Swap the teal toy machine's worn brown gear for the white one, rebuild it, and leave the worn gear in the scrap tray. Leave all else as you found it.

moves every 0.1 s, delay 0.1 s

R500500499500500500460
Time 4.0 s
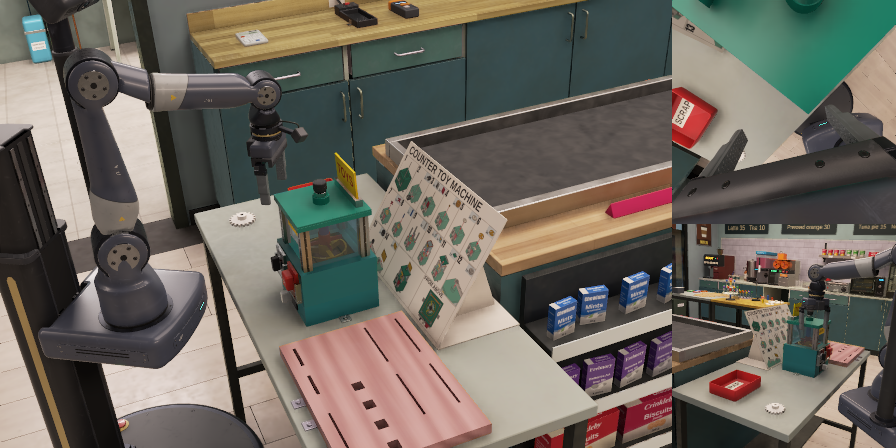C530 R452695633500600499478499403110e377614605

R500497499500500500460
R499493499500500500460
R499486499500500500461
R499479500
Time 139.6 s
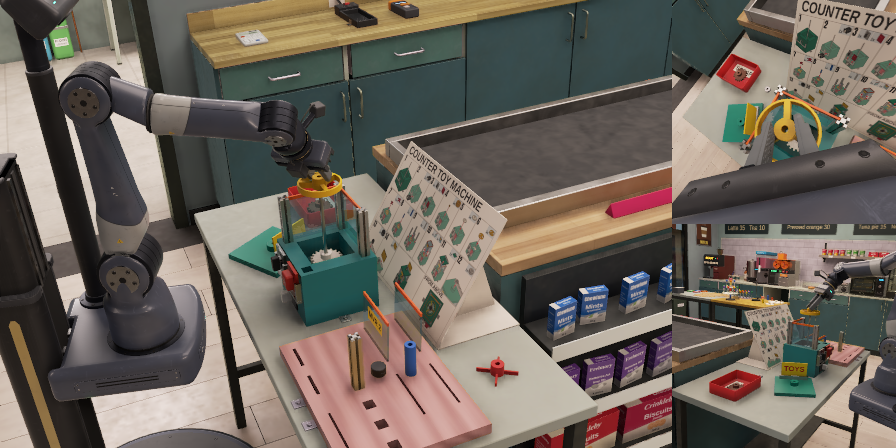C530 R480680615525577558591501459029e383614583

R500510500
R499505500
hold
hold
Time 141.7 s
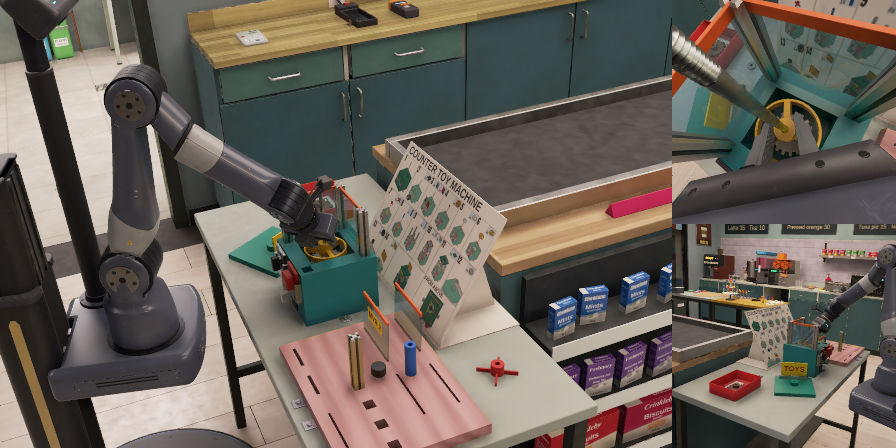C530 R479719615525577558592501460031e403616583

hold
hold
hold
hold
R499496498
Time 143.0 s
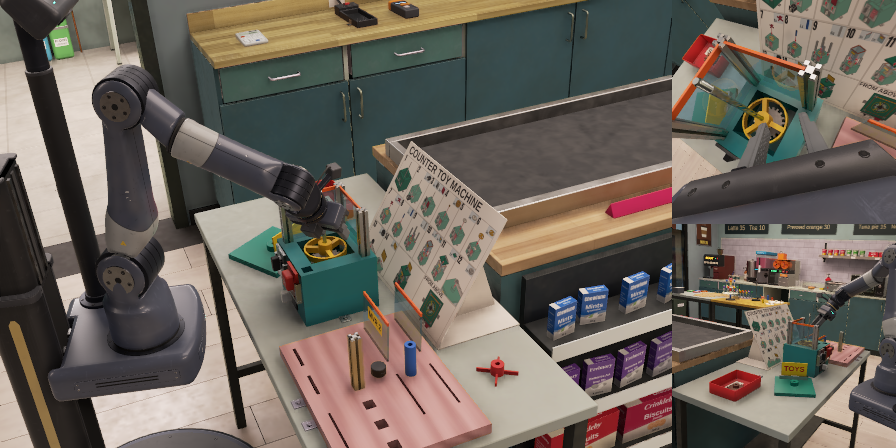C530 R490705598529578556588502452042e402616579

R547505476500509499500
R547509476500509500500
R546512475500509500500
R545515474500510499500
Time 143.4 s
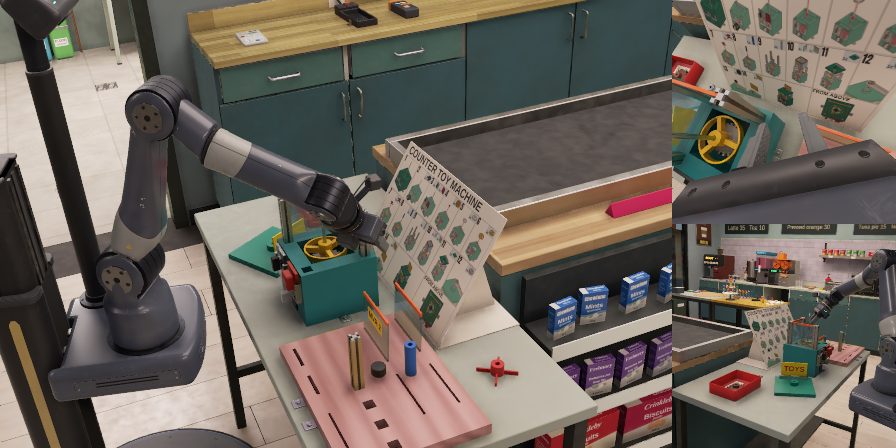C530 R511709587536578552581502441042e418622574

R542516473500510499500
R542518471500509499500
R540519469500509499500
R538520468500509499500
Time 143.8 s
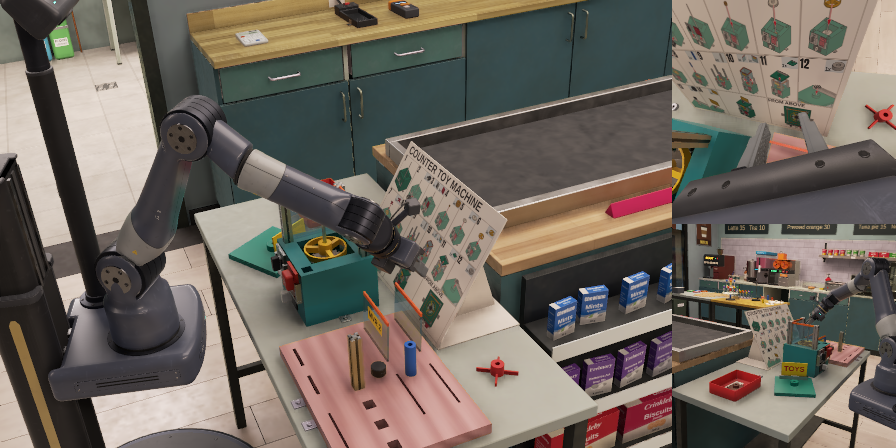C530 R529717574543577546572501431042e432631568

R535521468500509500500
R534523466499510500500
R532524465499510499500
R530525465500509499500
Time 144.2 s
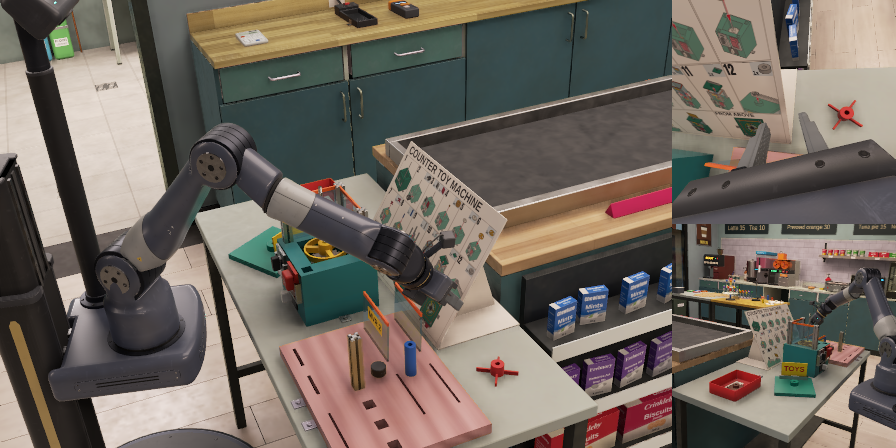C530 R543727558549578539562501421042e444642560

R528527464500509499500
R526527467500507499500
R524527470500505499500
R518524479500503500500
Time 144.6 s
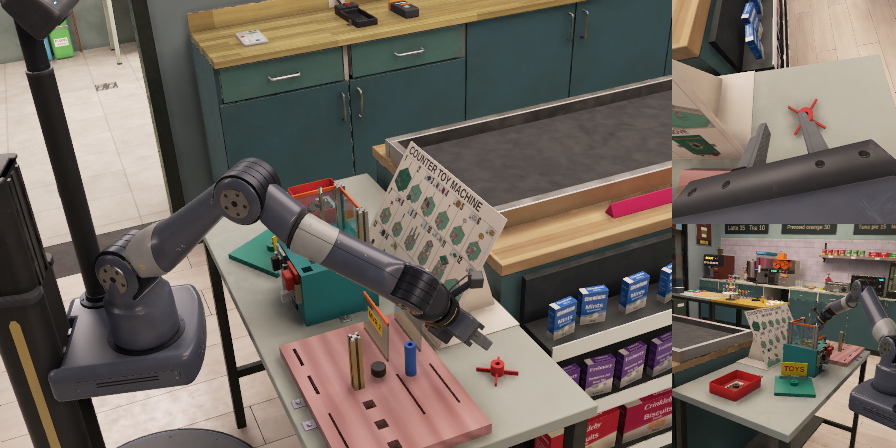C530 R555739543553577535553501415042e453657552

R512517490
R507509498499501499500
hold
hold
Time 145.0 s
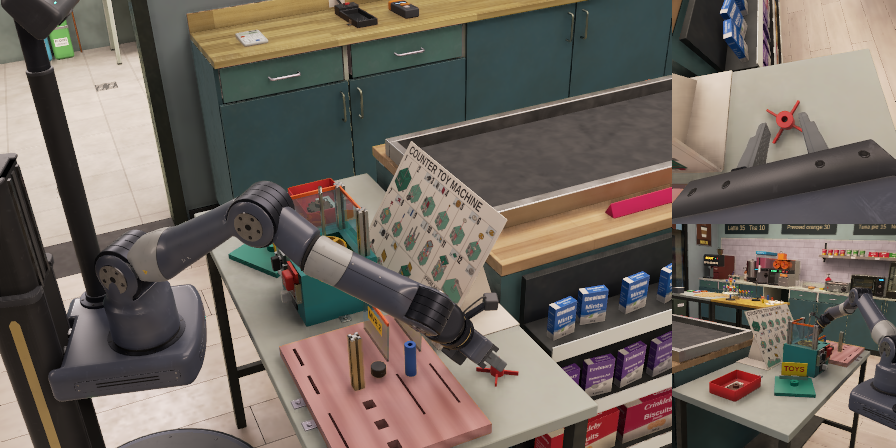C530 R558745540554577533552500414042e456663551

hold
hold
R503504503
R506509505
R507511506
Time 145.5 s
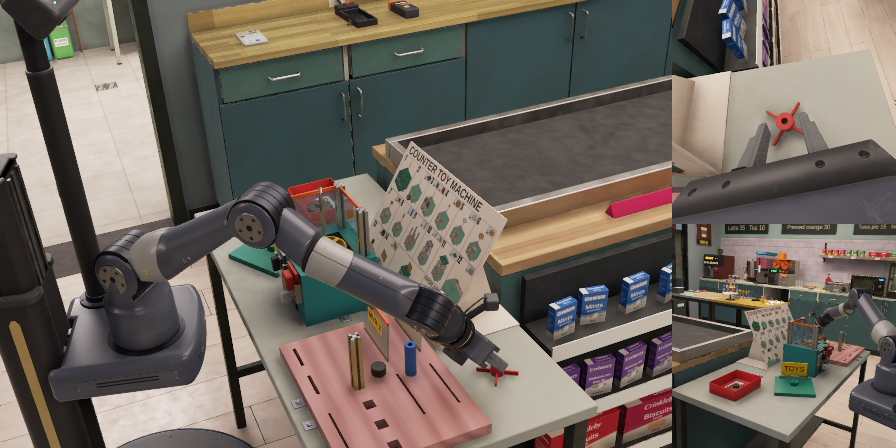C530 R560747542554577533552500414042e457665551

R507509505
hold
hold
R499498500
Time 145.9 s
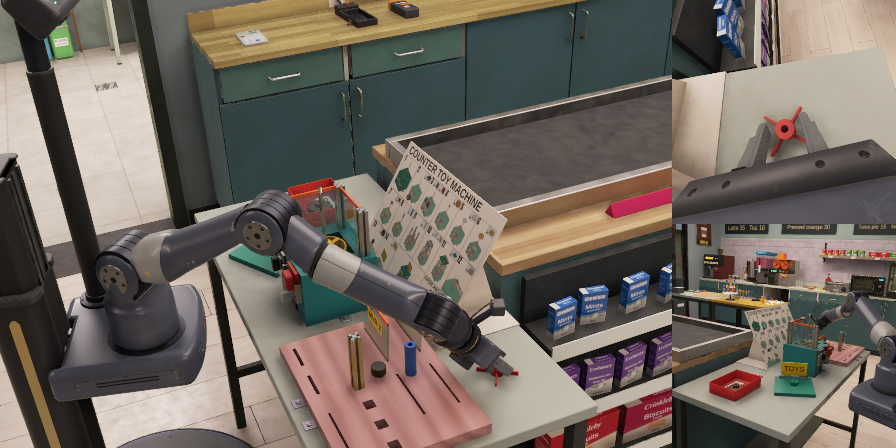C530 R562749543554577533552500414042e459668552

R499499500500500500460
R499499500500500500460
R499499500500500500460
hold
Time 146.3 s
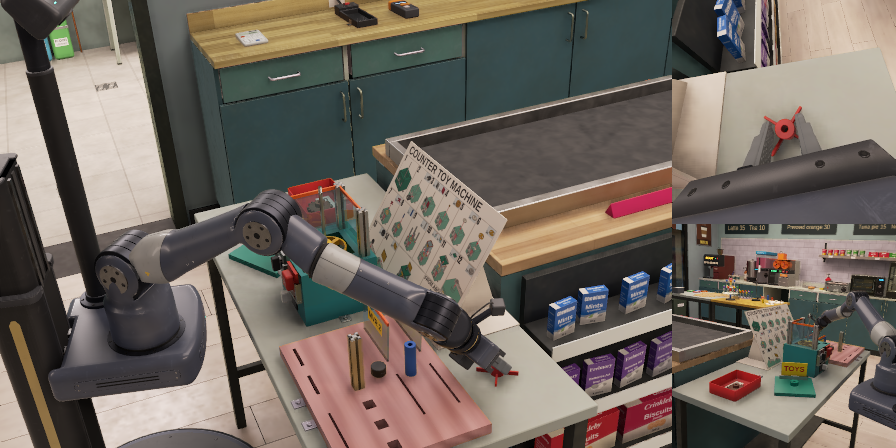C530 R562749543554577533552500414026e459668552

hold
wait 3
R499493500
R499485500
R500472500
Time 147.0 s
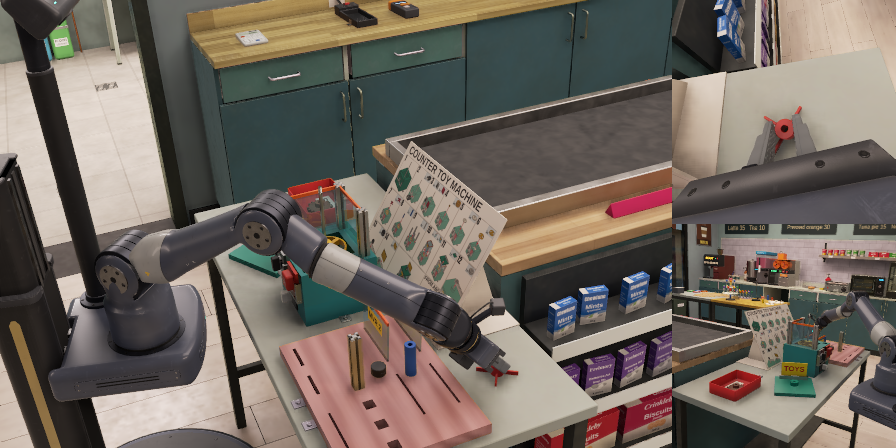C530 R562748543554577533552500414025e458667552

R499462501
R497458502
R494459504500499500500
R486460511501494500500
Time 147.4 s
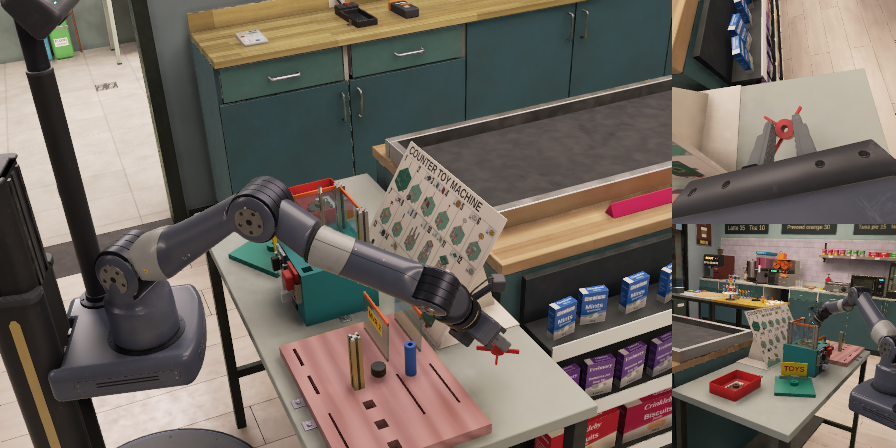C530 R562732543554577533552500414025e455659554

R477461518501490500500
R471462523500487500500
R468465526500485501500
R466467527500484501500
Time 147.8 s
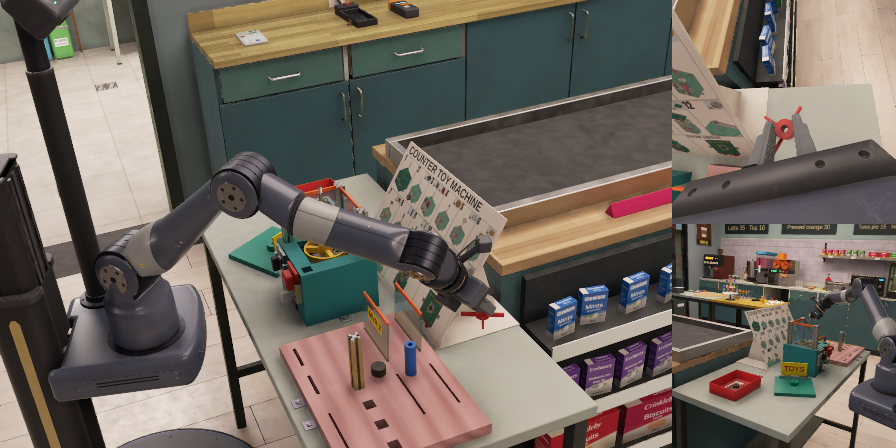C530 R552716552548577541564500423025e447646558

R466470526500485500500
R465470528500485500500
R464471529500484500500
R463472529500484500500
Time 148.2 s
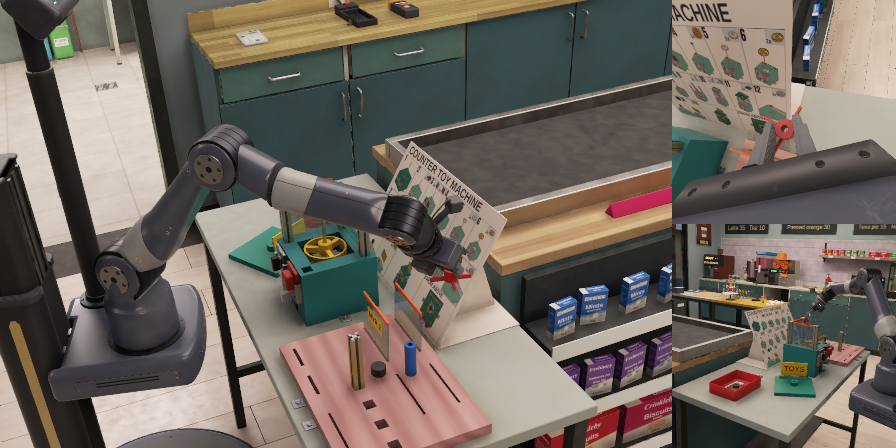C530 R538702564538577551580501440025e437636563

R464474528501485501500
R463474529501488501500
R463475529500492500500
R462475530500495500500
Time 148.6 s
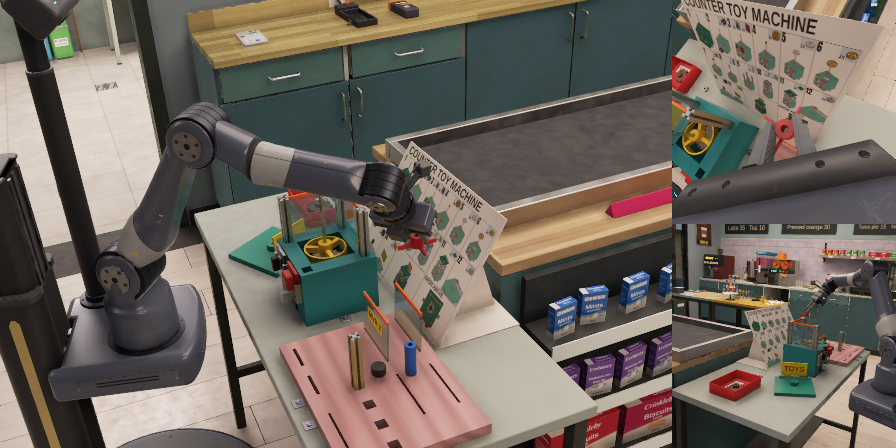C530 R523691577527577558590501457025e426627569

R462476529
R462477530
R462478530500500500500
R462480530
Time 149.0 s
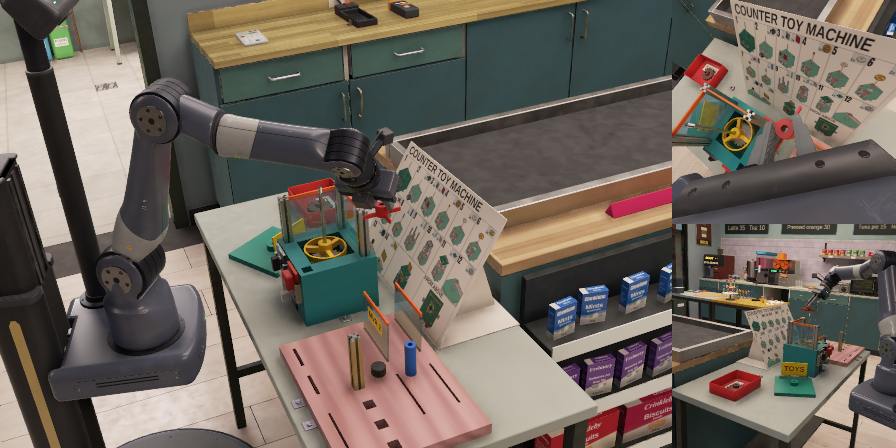C530 R507681591525577558591501459025e409618577

R460481531
R461484531
R461486531
R464493528
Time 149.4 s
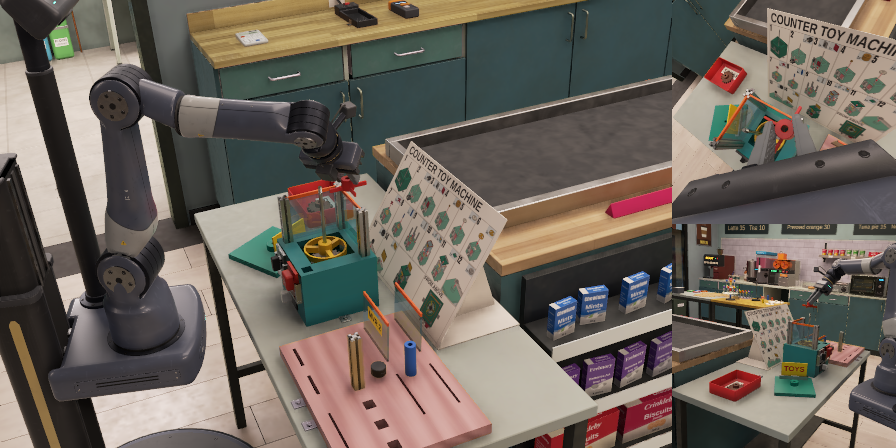C530 R490674606526577558591501459025e391614582

R470500523
R480507515
R491509507
R498506501
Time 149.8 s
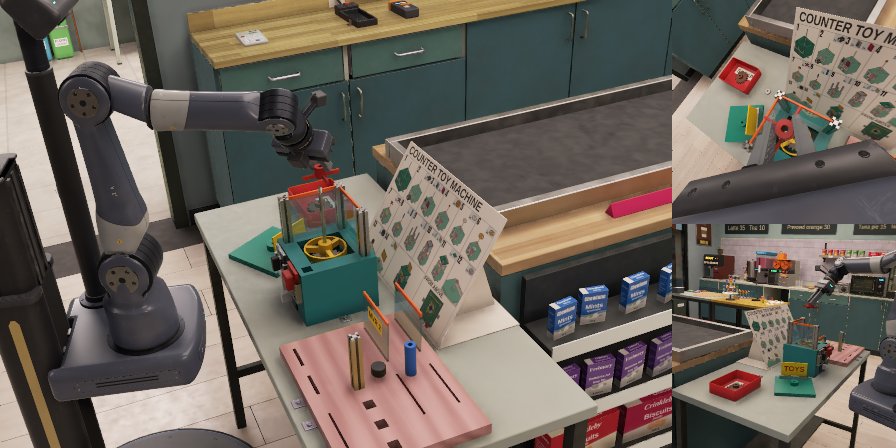C530 R480675615525577558591501459025e382614583

hold
R500500499
hold
R500501500
R500507500
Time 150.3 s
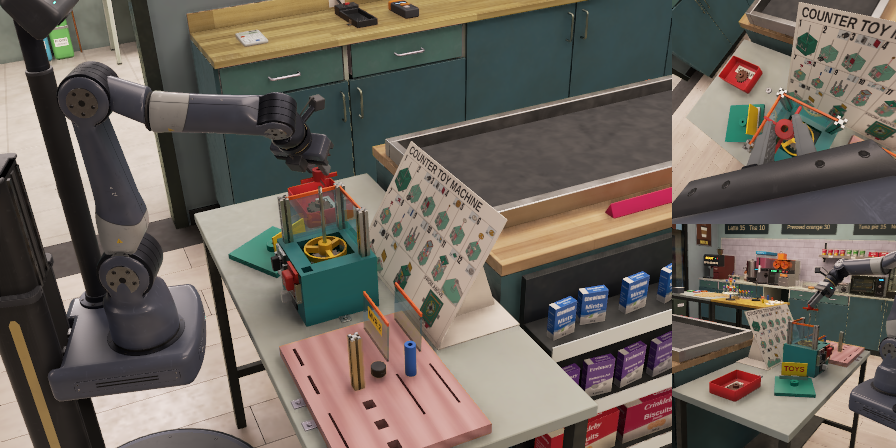C530 R480676615525577558591501459025e382614583

R500512499
R500512499
R500510499
R500510500
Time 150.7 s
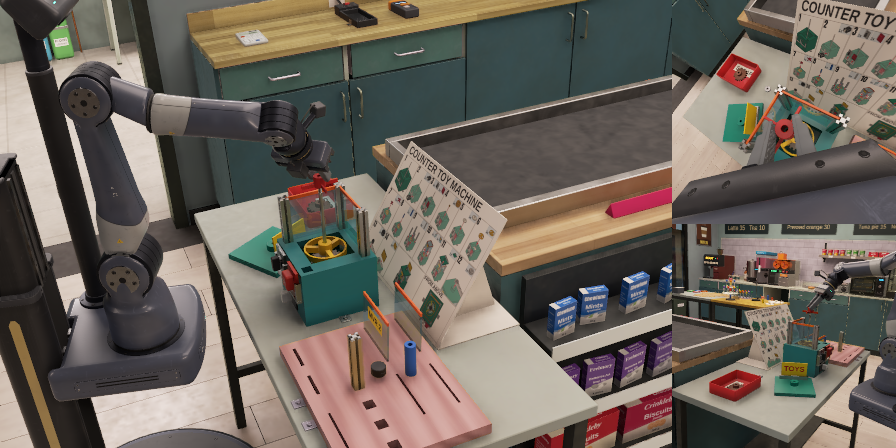C530 R480680615525577558591501459025e383614583

R500512500
R499509500
R499504499
hold
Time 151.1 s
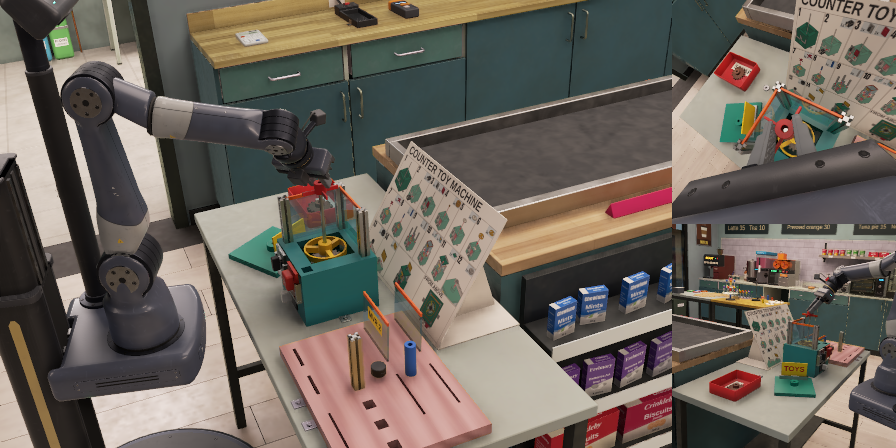C530 R480683615526577559591500459025e384614583

hold
R500502500500500500500
R500500501501500500500
hold
R500501500
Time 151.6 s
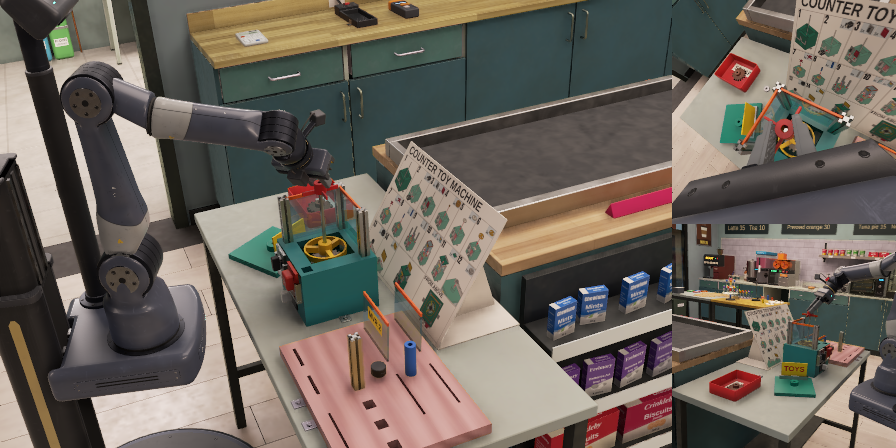C530 R480683615526576559591501459025e384614583

hold
R499501499
R498501498
R498502498500500500500
R500502500
R500502501
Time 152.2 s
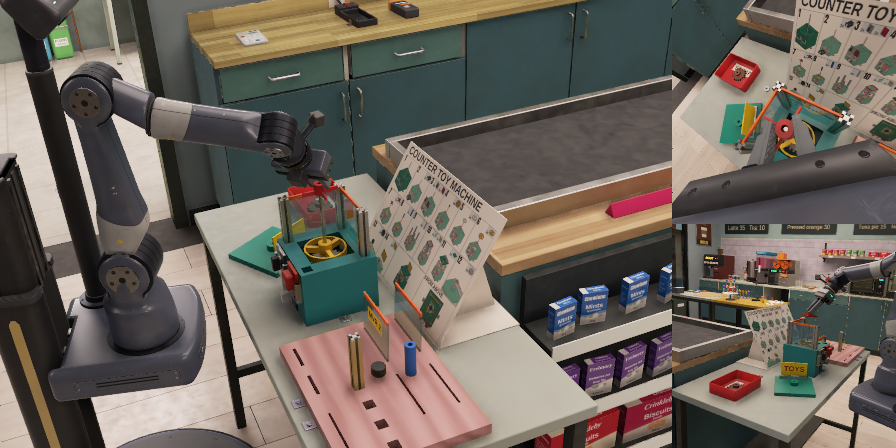C530 R479684615526576560591500459025e384614583

hold
R500500500
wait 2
R500506500
R500513500
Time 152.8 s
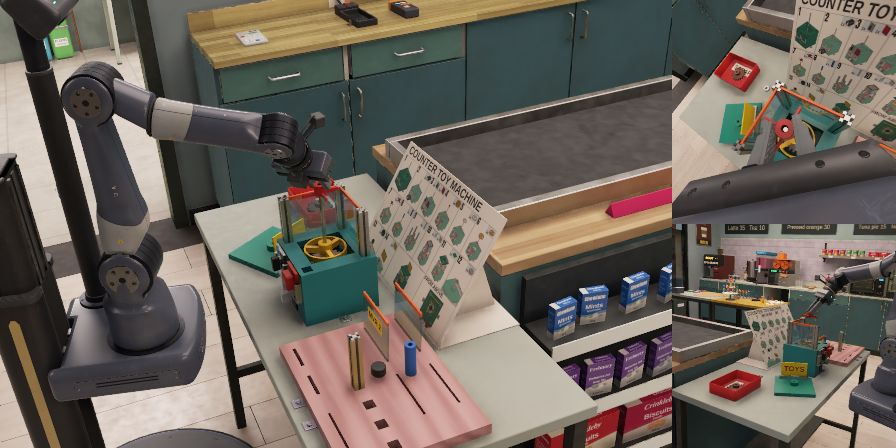C530 R479685615526576559591500459025e384614583

R500524500
R500534500
R500539499
R500541499
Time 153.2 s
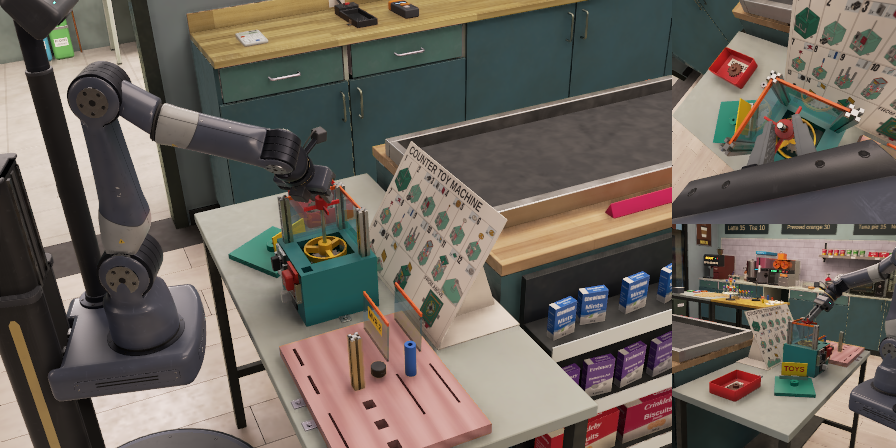C530 R479696615526576560591501459025e390614583

R500537499
R499531500
R499522500
R500513499
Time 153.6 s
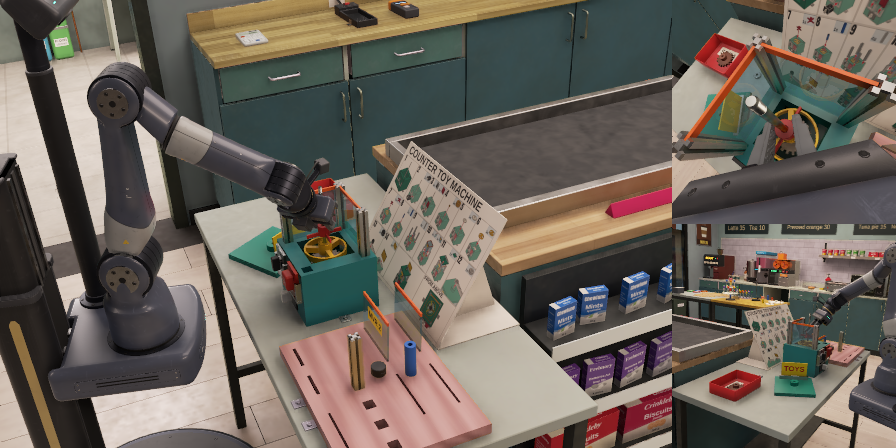C530 R479712615526576560591501459025e398615583

R500506499
hold
hold
R499501500499500500517
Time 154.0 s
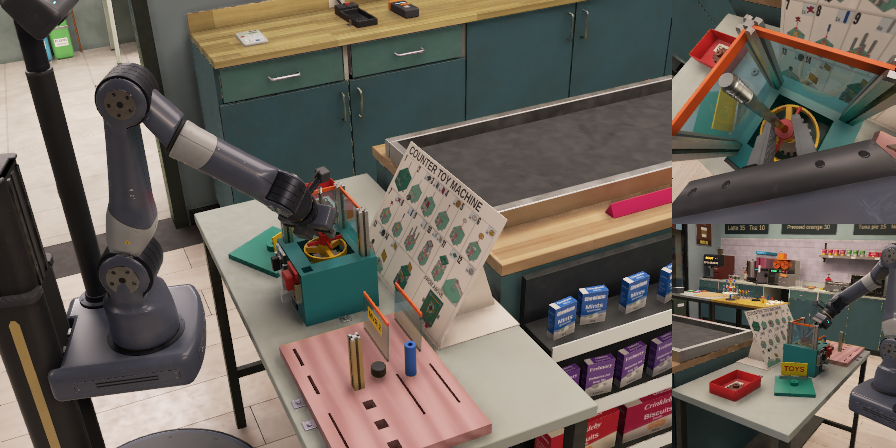C530 R479714615526576560591500459025e399616583

hold
hold
R500499499
hold
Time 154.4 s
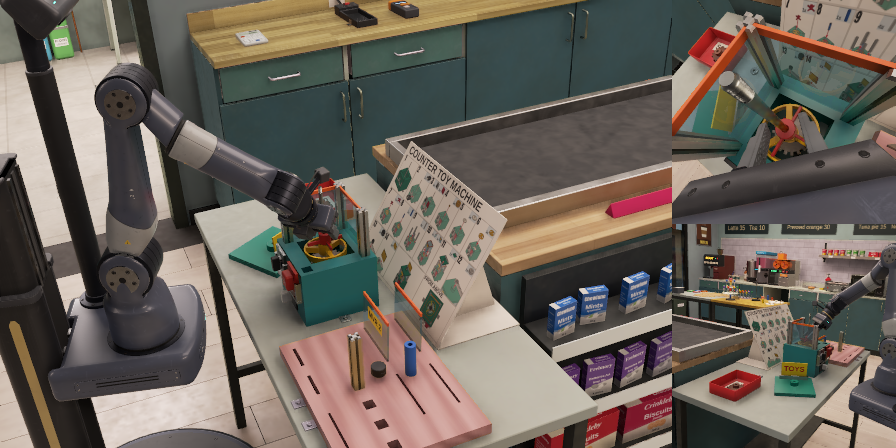C530 R479714615526576559591500459042e399616583

hold
R499497498
R498493494
R497487488
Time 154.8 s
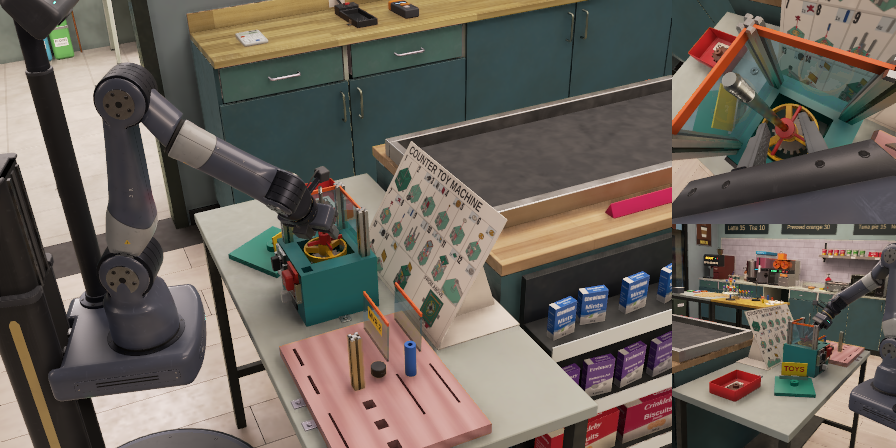C530 R479713614526576559591500459042e398615582

R497482481
R503481472496500502496
R512484463491500504500
R520489457488500505500
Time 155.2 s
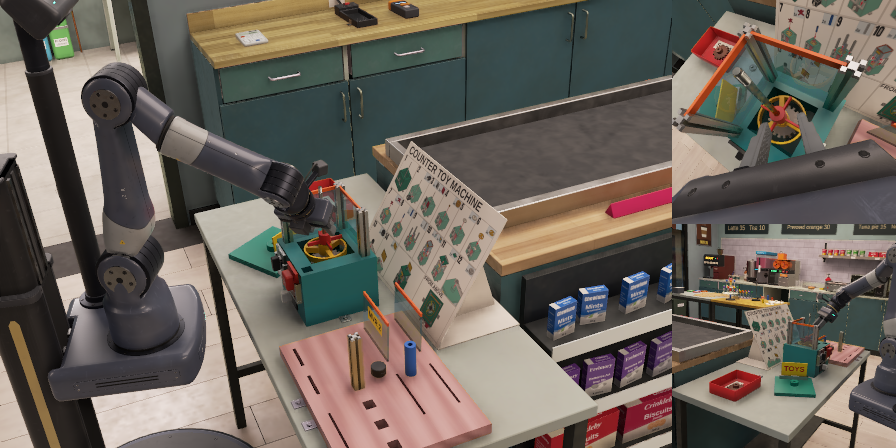C530 R480705602524581554591500459038e395615581

R524493455485500506500
R527497455484500506500
R529499455483500506500
R529502455483500507500
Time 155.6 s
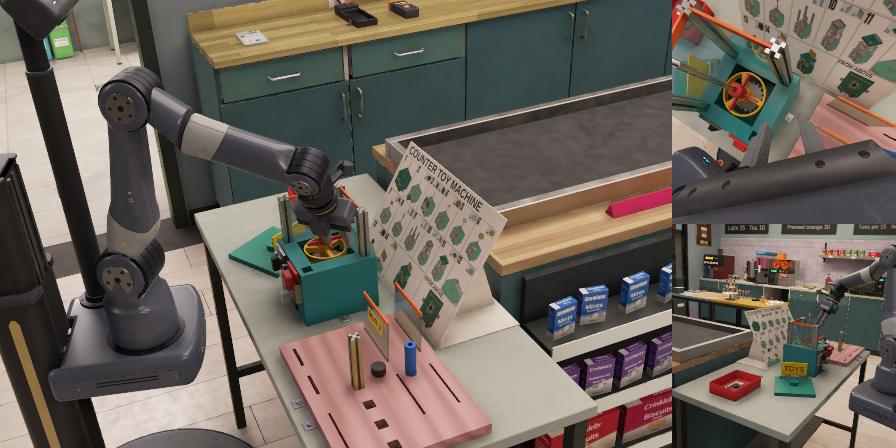C530 R490703583515592535591500459038e405617578

R529504455483500507500
R529506457483500506500
R530509458483500506500
R529512459485500505500
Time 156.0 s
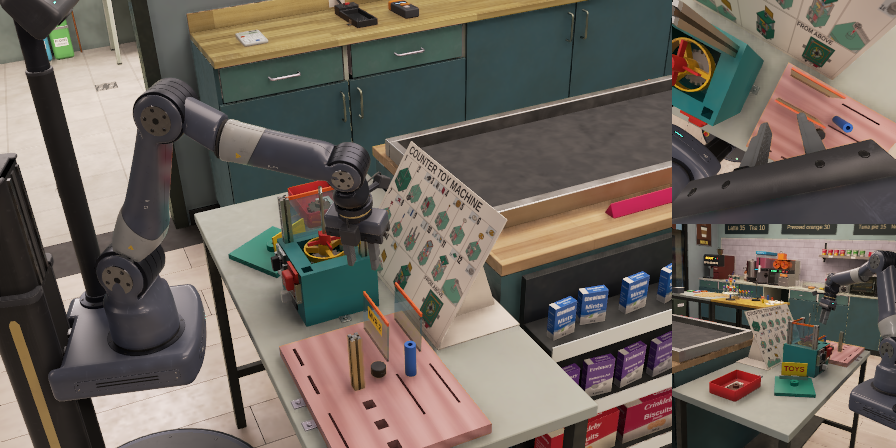C530 R502705563504599511591501459038e421623574

R529516459488500504500
R528521460492500503500
R526526463
R521530470
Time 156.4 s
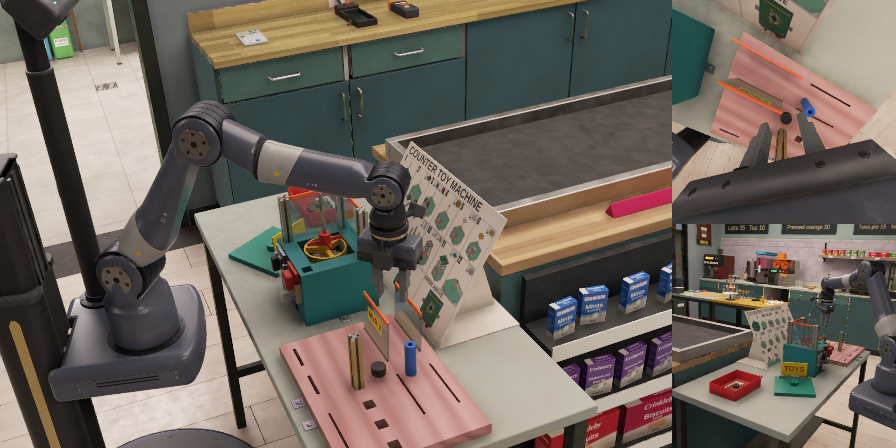C530 R514714545498600500591501459038e437634567

R516535477
R510532486
R504522494
R500511499
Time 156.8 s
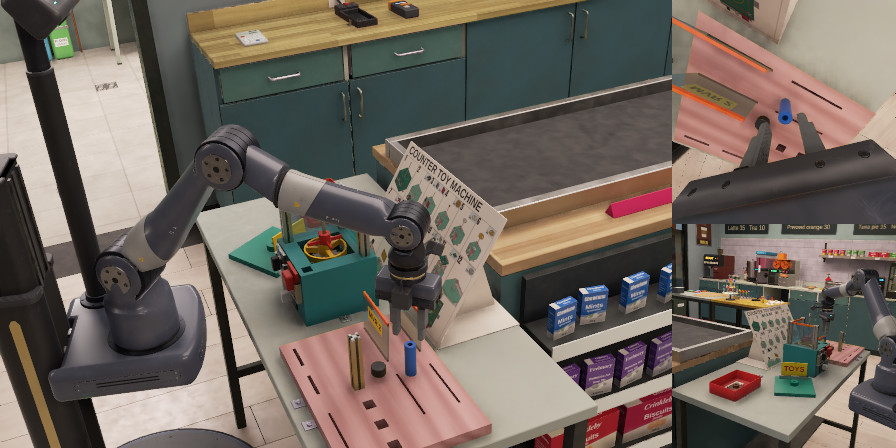C530 R519727538499600500591501459038e444641563

hold
R499500500
hold
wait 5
R499502500
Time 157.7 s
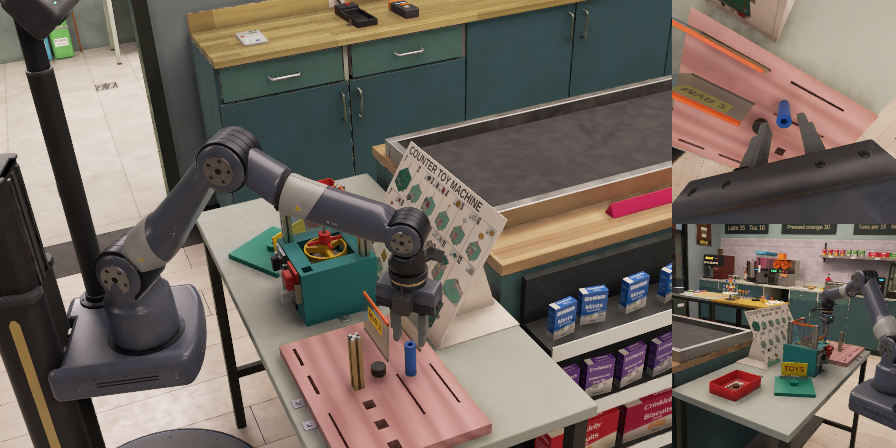C530 R519729538499600499591501459038e444641563

R499507500
R499512500
R499515500
R499514500
